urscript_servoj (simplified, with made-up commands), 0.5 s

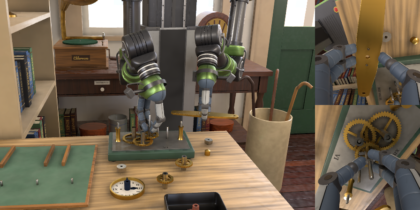R joints 13 -9 131 19 -89 153, 423 -265 74, -5 -1 -100, -94 -34 5, 2, tips 0 -10 145, 12 9 147, -12 8 147. L joints -46 5 119 -12 -87 -165, 398 -79 88, -2 2 -100, 88 -47 -3, 32, tips 0 25 145, 12 -24 146, -12 -24 146. Torso joints 642. Base. Camera 1266 -559 441, -89 33 -32, 34 94 2
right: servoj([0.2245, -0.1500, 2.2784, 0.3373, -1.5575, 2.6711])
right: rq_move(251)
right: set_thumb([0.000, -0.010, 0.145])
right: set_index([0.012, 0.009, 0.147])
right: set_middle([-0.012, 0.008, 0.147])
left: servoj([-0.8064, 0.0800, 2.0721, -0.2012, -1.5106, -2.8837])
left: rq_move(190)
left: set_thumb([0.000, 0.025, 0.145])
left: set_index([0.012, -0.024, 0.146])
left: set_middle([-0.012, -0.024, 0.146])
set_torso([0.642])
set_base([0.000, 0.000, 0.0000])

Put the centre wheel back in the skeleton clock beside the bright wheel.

right: servoj([0.2247, -0.1547, 2.2749, 0.3375, -1.5489, 2.6677])
right: rq_move(255)
left: servoj([-0.8066, 0.0810, 2.0738, -0.2014, -1.5130, -2.8841])
left: rq_move(220)
left: set_thumb([0.000, 0.006, 0.139])
left: set_index([0.012, -0.009, 0.141])
left: set_middle([-0.012, -0.009, 0.141])
set_base([0.000, 0.000, 0.0004])
